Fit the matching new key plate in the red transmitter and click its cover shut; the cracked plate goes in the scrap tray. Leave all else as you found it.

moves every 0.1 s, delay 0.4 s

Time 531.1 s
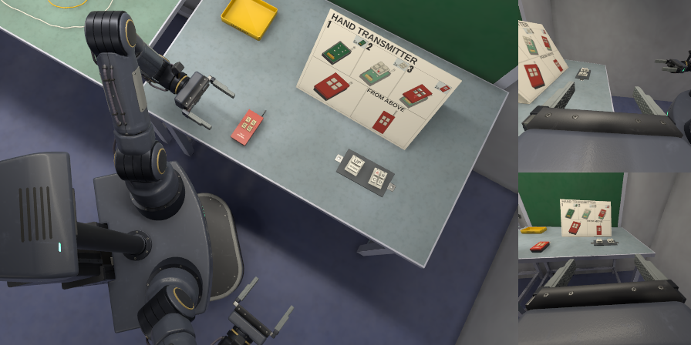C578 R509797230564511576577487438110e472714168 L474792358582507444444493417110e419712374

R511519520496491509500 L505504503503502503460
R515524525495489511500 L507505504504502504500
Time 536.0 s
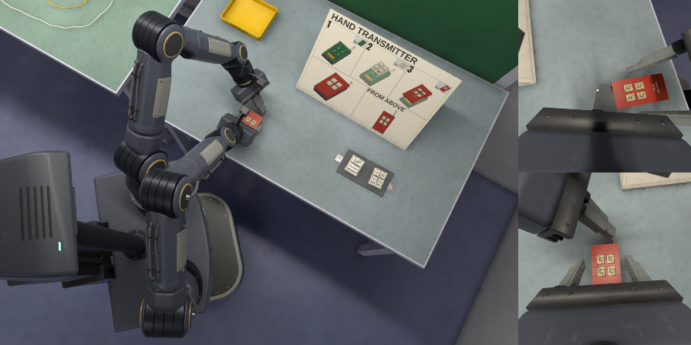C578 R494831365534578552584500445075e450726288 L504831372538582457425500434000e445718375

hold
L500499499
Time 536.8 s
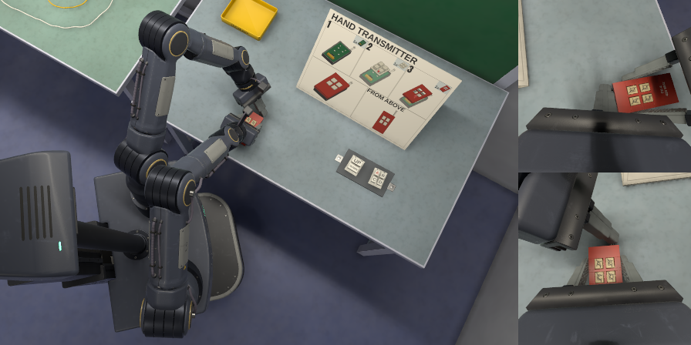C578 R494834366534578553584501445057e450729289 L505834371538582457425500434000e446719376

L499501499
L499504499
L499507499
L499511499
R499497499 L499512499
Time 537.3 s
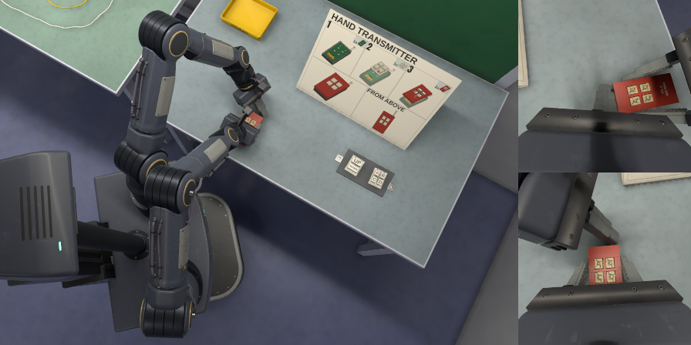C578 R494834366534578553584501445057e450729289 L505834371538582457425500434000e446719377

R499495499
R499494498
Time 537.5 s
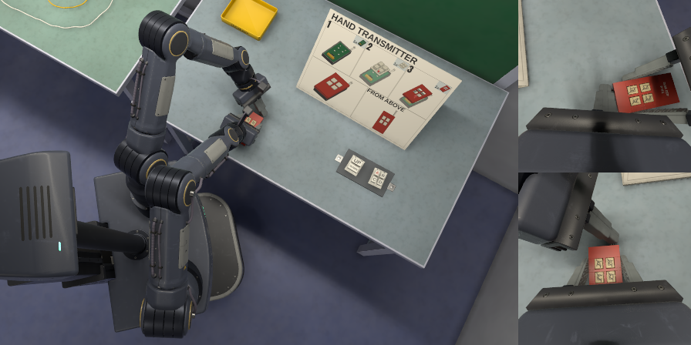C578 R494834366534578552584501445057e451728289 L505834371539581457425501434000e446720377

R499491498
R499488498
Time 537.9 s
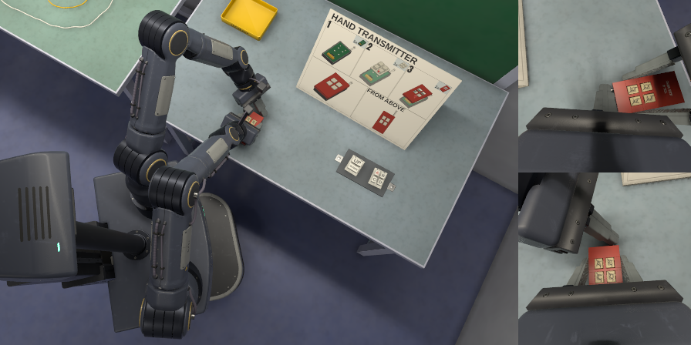C578 R494833366533579552584501445057e453728289 L505835371540581457425501434000e446720377

R500488500 L499498498
R500488499 L499493498
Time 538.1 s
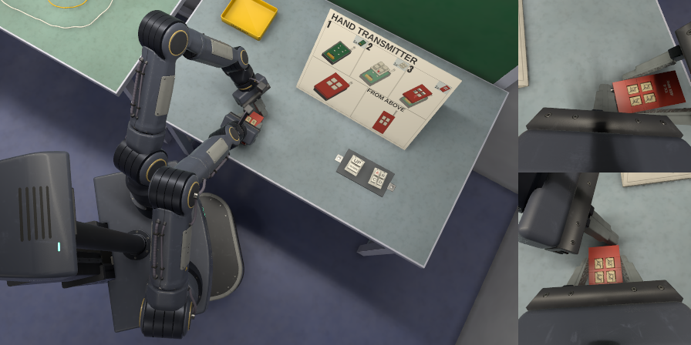C578 R494831365534578553584501445057e452726288 L505835371540581457425502434000e446720378

R499491498 L499490498
R499494499 L499492499
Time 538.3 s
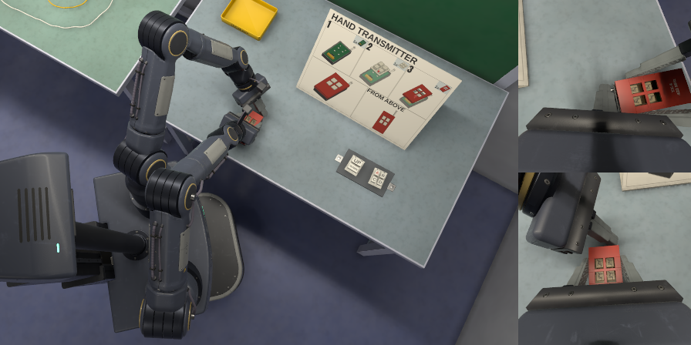C578 R494830365534578552584500445057e452725287 L505835371540581457425501434000e446720377

hold
hold
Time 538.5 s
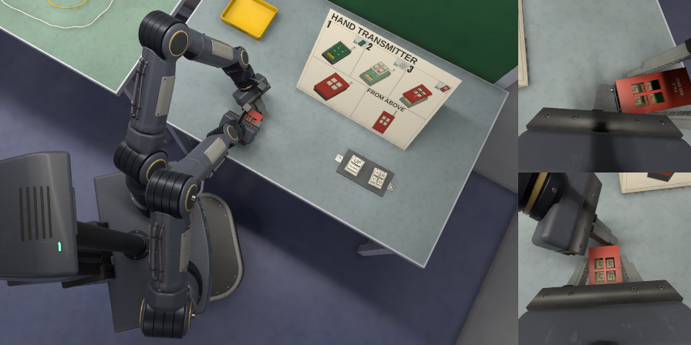C578 R494827366534578552584500445057e453724285 L505834371539581457425500434000e446719376

hold
R497499490
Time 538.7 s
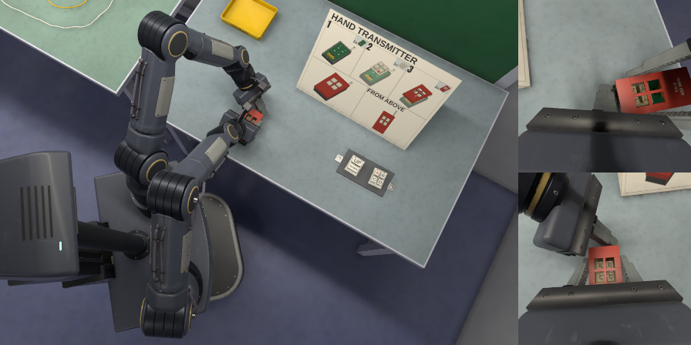C578 R494825365534578552584500445057e453723285 L505832371538582457425500434000e445718375

R494498481500498500500 L499497499
R491496470500496500500 L496488500500499500500
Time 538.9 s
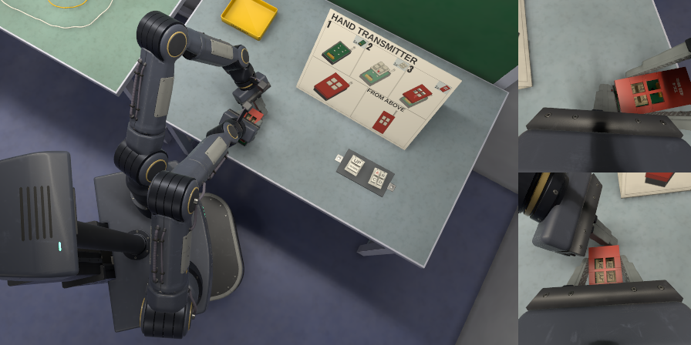C578 R494825366534578552584500445057e453723285 L505832371538582457425500434000e445718375

R489496461500496500500 L491480500500498500540
R487496456500496500500 L481480491500492500540
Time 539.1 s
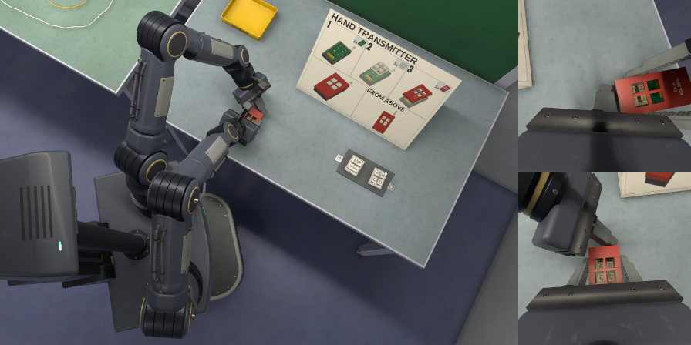C578 R494825365534578552584500445057e452722284 L505832371538582457425500434000e445718375

R487497454500495500500 L472484483500486500540
R488497455500495500500 L471490480500485500540
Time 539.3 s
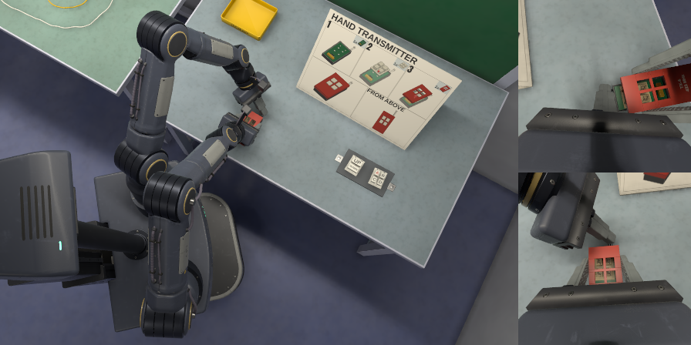C578 R493825360533578553585500447057e449719282 L505831371538582457425500434000e444716374

R489497459500496500500 L477495482500487500540
R491498468500497500500e490491490 L485498487500491500527
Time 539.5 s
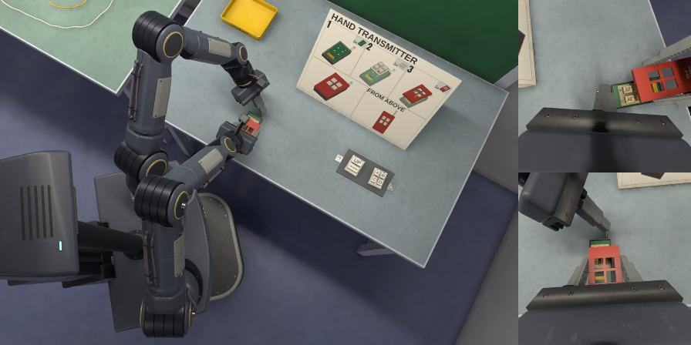C578 R490824351531578554586501450057e443715279 L502826371540582458427500432000e440712371

R494498479500498500500e496494493 L492499494500496500500
R497499488 L497500497
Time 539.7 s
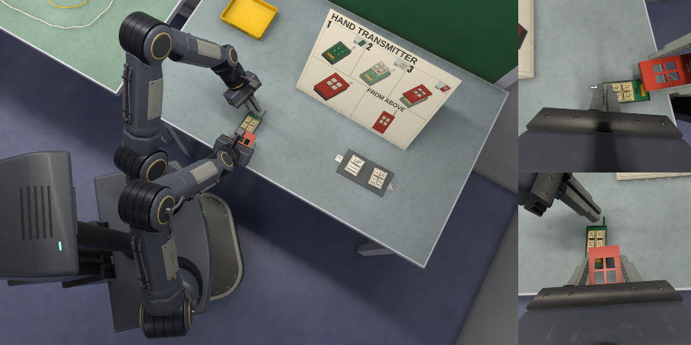C578 R487823341529578556588501453057e438713276 L496823367544582463436500424021e433707367

hold
hold
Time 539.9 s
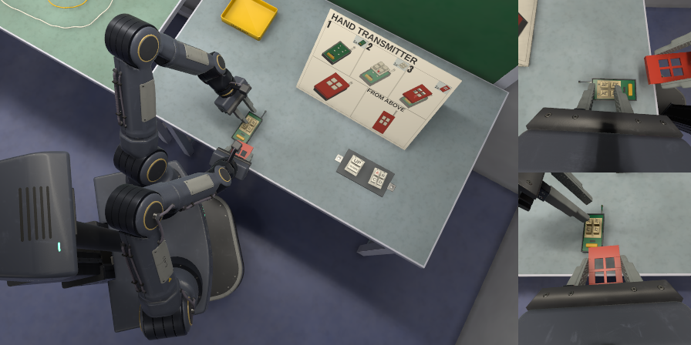C578 R485823333527578557590501456057e435711274 L491823364548582467443500418049e430705365

hold
hold
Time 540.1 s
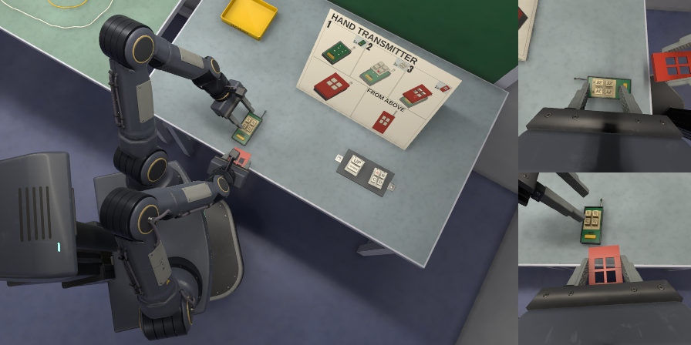C578 R484822329527578557590501457057e434710273 L490823363548582468445500417055e430705365

L502504497
R499499499 L505510496
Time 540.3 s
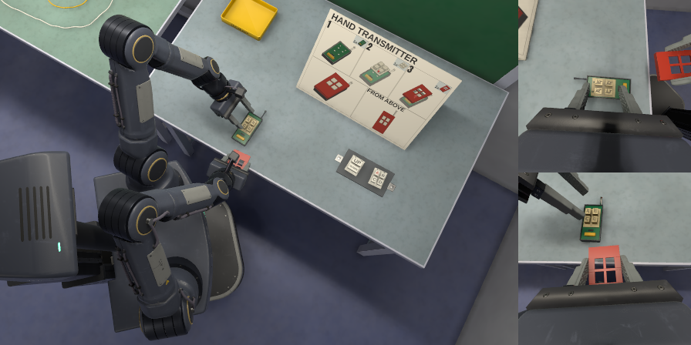C578 R484823329527578557590501457057e434710273 L490823363548582468445500417055e430705365

L506516495
L505519495501499501500
L503514497
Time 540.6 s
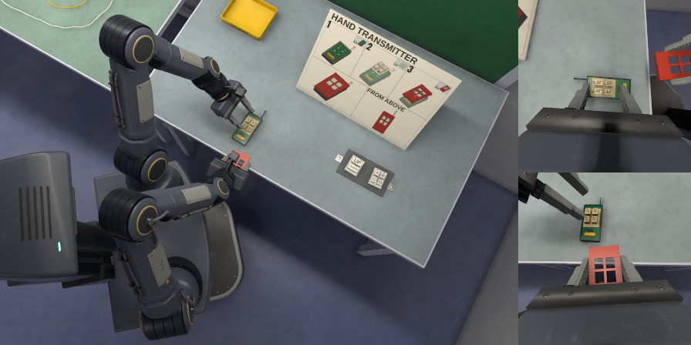C578 R484823329527578557590501457057e434710273 L490823363548582468445500417055e430706366

L501507498500500500460
L499503499500500500460
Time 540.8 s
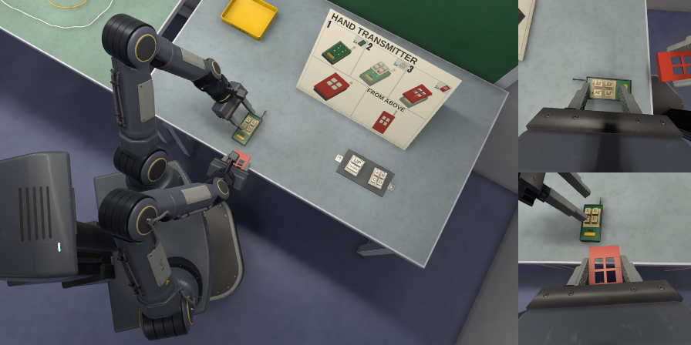C578 R484823329527578557590501457057e434710273 L492826362548582468444500417055e433708369

L499501499500500500460
hold
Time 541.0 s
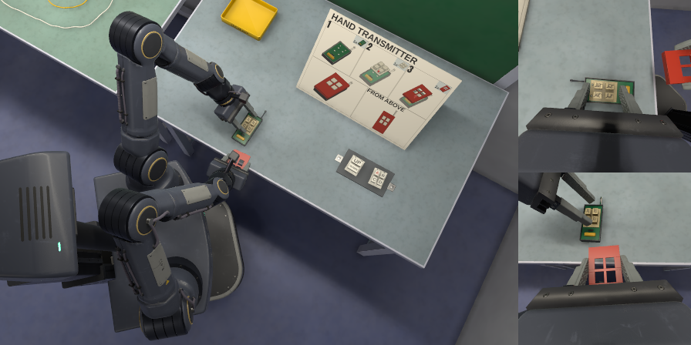C578 R484823329527578557590501457057e434710273 L493830361547582469445500416055e435711371

L500499499500500499460
L500500500501500500490
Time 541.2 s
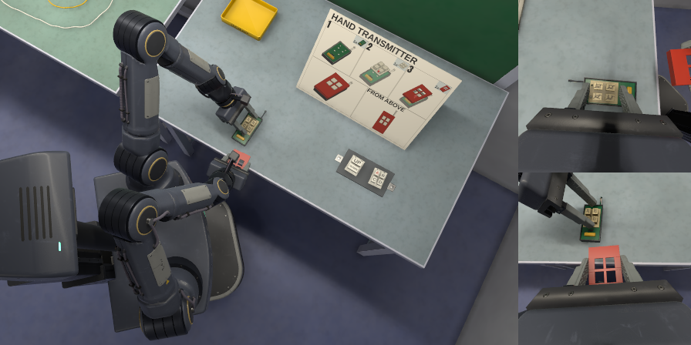C578 R484823329527578557590501457057e434710273 L493832361548582468445500416055e435711372

L499500499500500500490
L499500499500500500490
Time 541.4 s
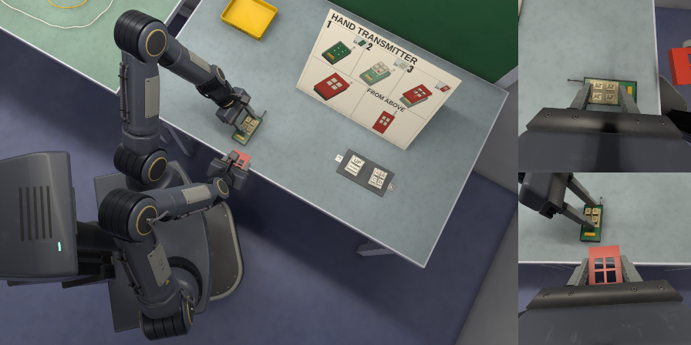C578 R484823329527578557590501457057e434710273 L493832361547582468445500416042e435711372

hold
hold
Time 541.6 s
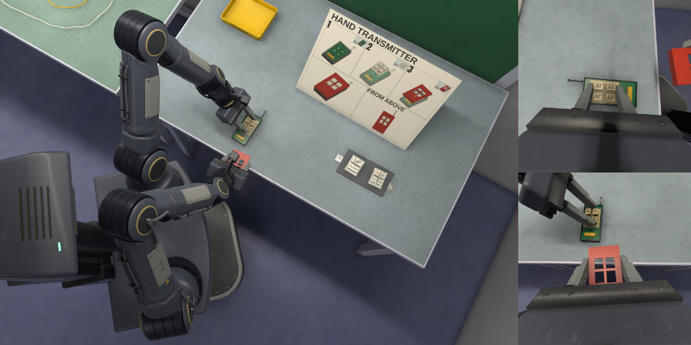C578 R484823329527578557590501457057e434710273 L493832361548582468445500416041e435712372

hold
hold
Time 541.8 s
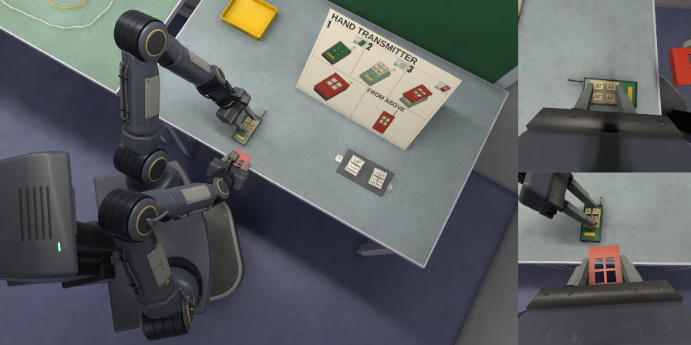C578 R484823329527578557590501457057e434710273 L493832361548582468445500416041e435712372

L499490499
L499479502
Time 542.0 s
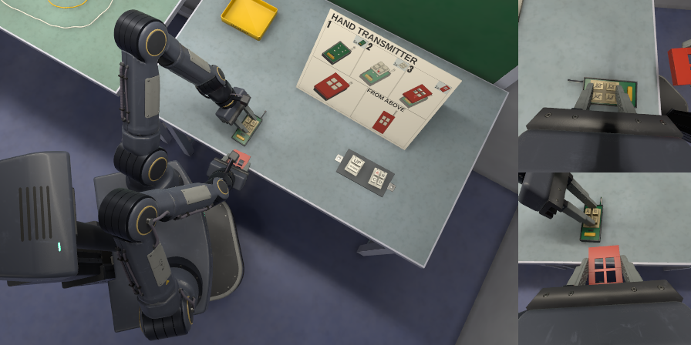C578 R484823329527578557590501457057e434710273 L493832361548582468445500416041e435712372

L500472512500497500500
L500471526500494500500
L500480541500491499500
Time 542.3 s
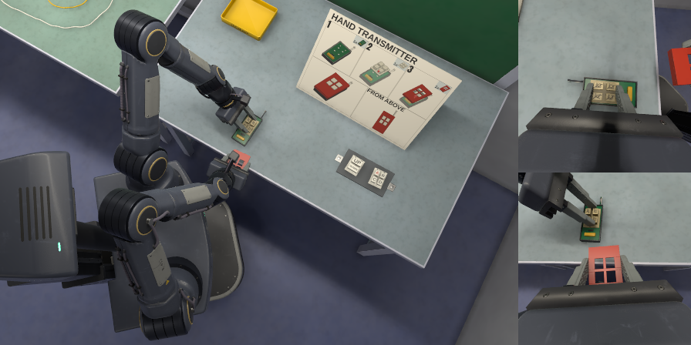C578 R484823329527578557590501457057e434710273 L493830361548582469445500416041e434710371

L500492551500488499500
L500498556500487499500
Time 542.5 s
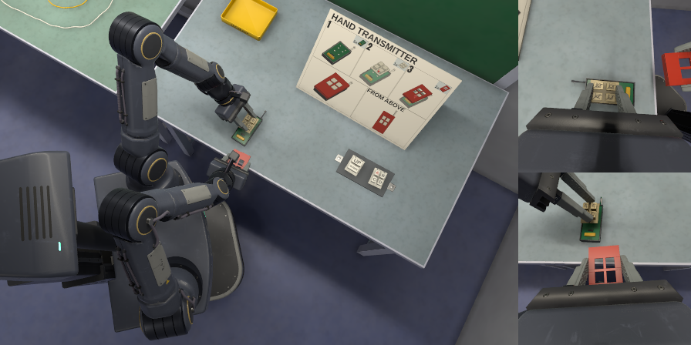C578 R484823329527578557590501457057e434710273 L493825363548582470447500415041e432706366

L499498555501487500500e501510513
L499498555501487500500
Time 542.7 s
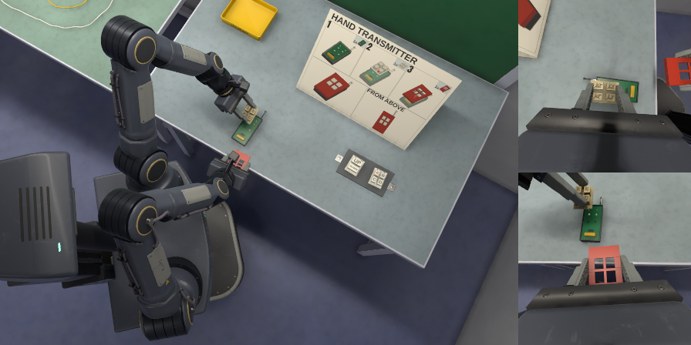C578 R484822329527578557590501457057e434710273 L493820372550582473452500412041e430705364

L499498554500487499500
L499498556500486499500
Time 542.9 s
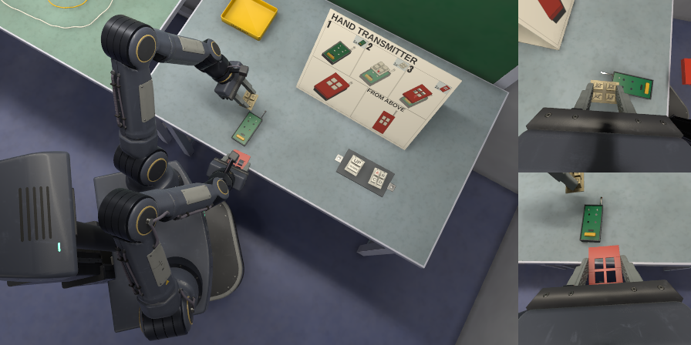C578 R484823329527578557590501457057e434710273 L493819385553582477461500408041e431706367

L499498556501486499500
L499498555501487499500
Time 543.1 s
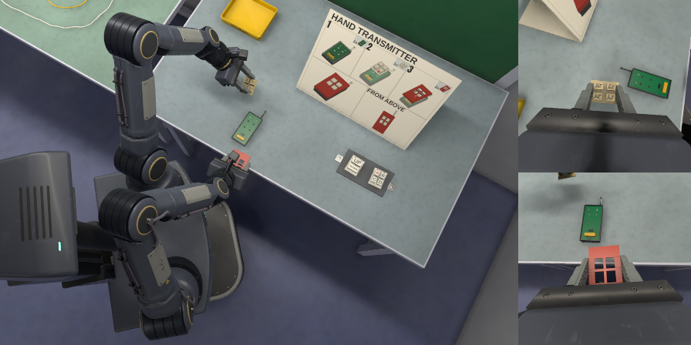C578 R484823329527578557590501457057e434710273 L493819397555582483470500405041e431709370

L499498555501487500500
L499497555501487500500
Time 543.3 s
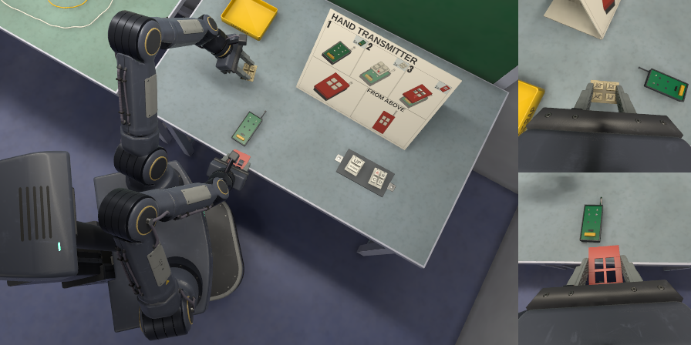C578 R484823329527578557590501457057e434710273 L493819409557581488480500402041e433711373

L499497555501487499500
L498498554500487499500
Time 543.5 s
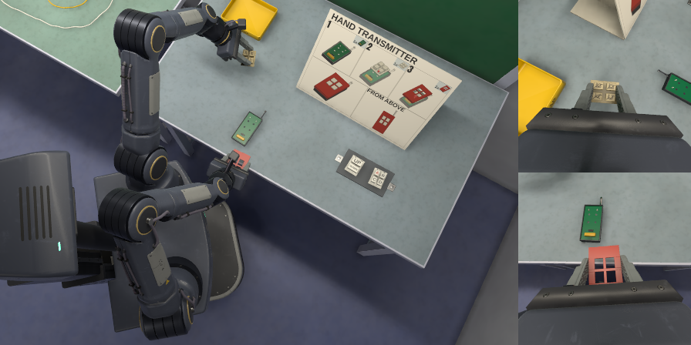C578 R484823329527578557590501457057e434710273 L493819422558581494490500401041e435715376

L498499554500487499500
L498507550501488499500
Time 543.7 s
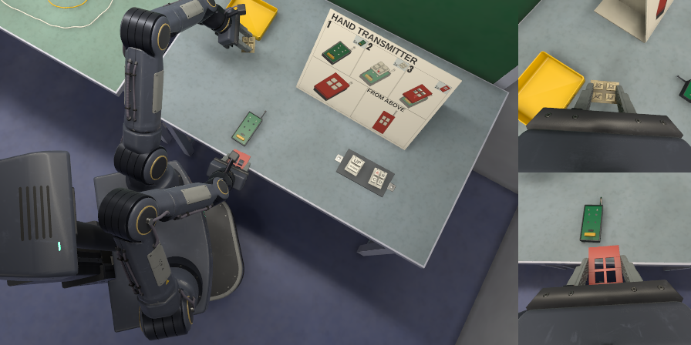C578 R484823329527578557590501457057e434710273 L493818435558581500500500400041e437719379

L499517540501490500500
L499527524501494500500
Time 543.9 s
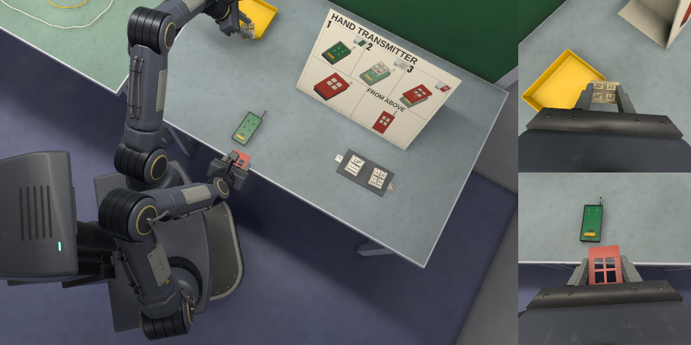C578 R484823329527578557590501457057e434710273 L493818447558581505509500400041e439724383

L499532507501498499520
L499525499
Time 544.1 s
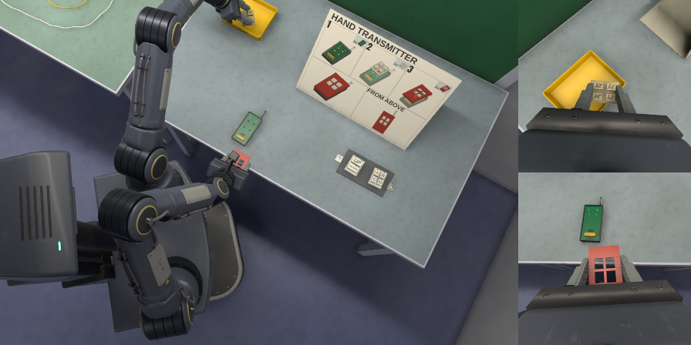C578 R484823329527578557590501457057e434710273 L493820458558581511518500402041e441731387

L499514499
L500504499
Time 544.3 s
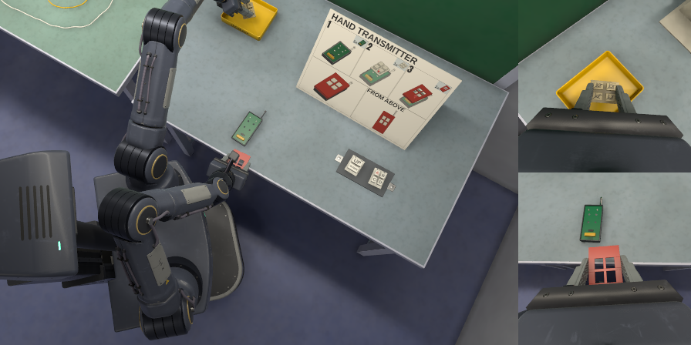C578 R484823329527578557590501457057e434710273 L493826464557581514523500403041e443738391

hold
hold
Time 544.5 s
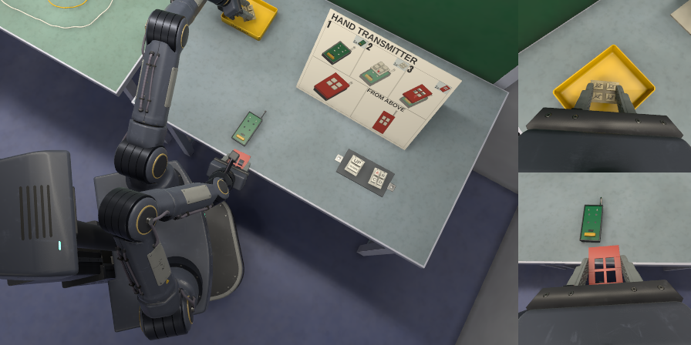C578 R484823329527578557590501457057e434710273 L493832465558580514523500403041e442742392

hold
hold
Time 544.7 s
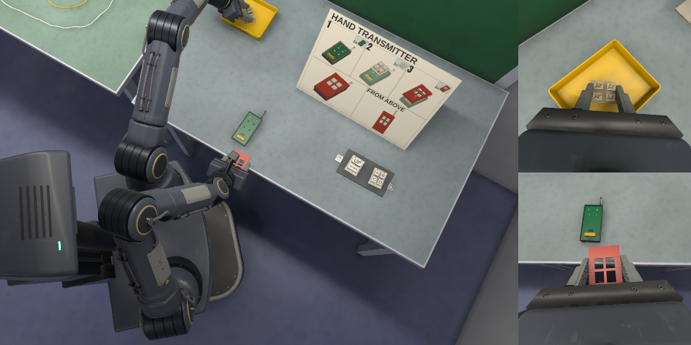C578 R484823329527578557590501457057e434710273 L493833465558580514524500403041e442743393

hold
L499488499
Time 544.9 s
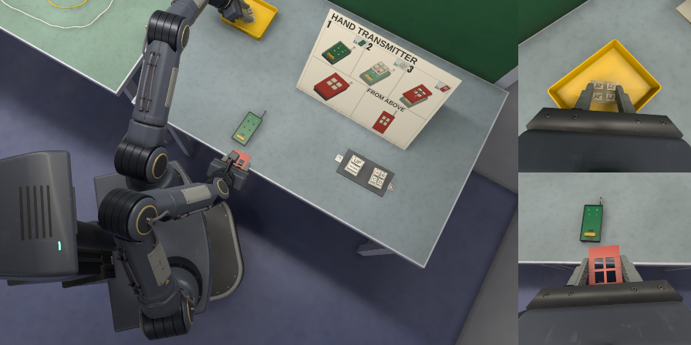C578 R484823329527578557590501457057e434710273 L493833465558580514524500403051e442743393

L500476497
L503465489
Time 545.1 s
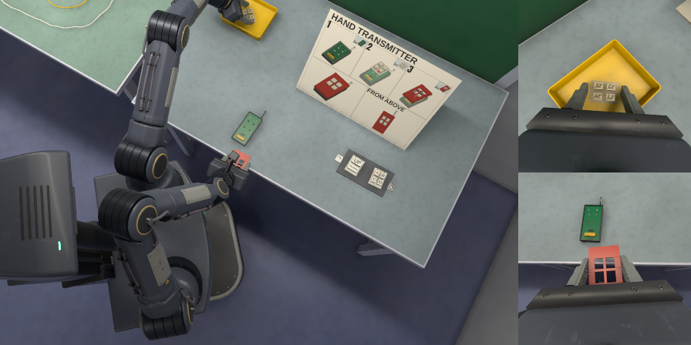C578 R484823329527578557590501457057e434710273 L493833465558580514524500403061e442743393

L507461479500502501494
L513471465500504501500
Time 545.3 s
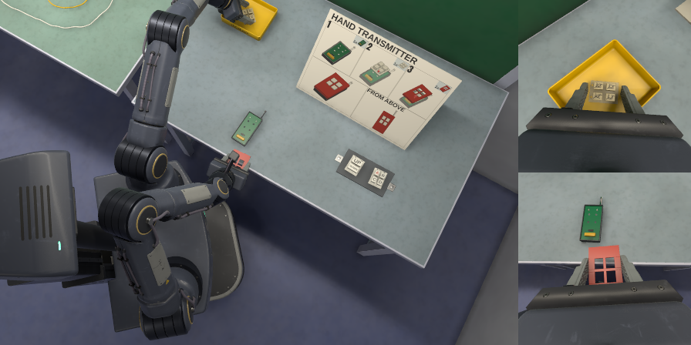C578 R484823329527578557590501457057e434710273 L493832465558580514523500403061e442742392

L518487454500506500500
L521496449500506500500
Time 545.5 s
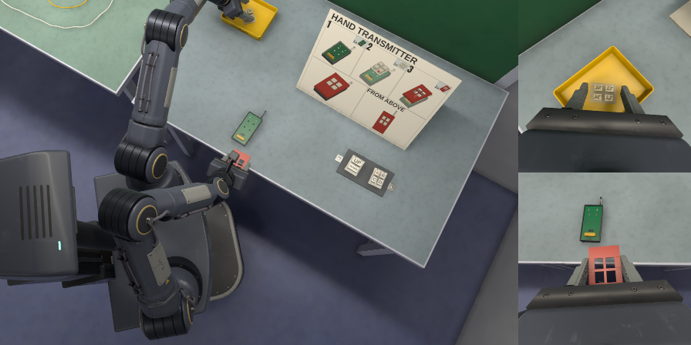C578 R484823329527578557590501457057e434710273 L494825463558580514524500403061e442736390

L521498448500506500500
L521498447500507500500
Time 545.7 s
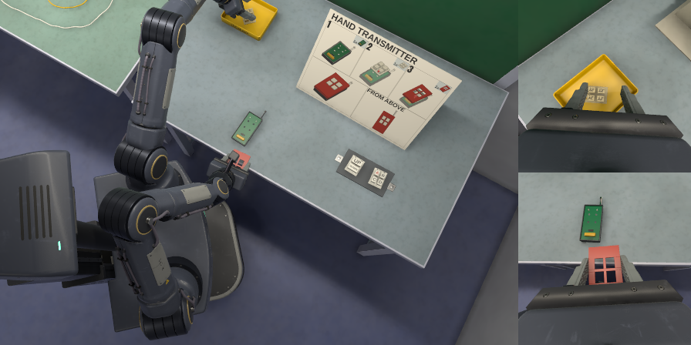C578 R484823329527578557590501457057e434710273 L496818456558581513521501402055e442728385

L520498449499507500500
L521499447499507500500
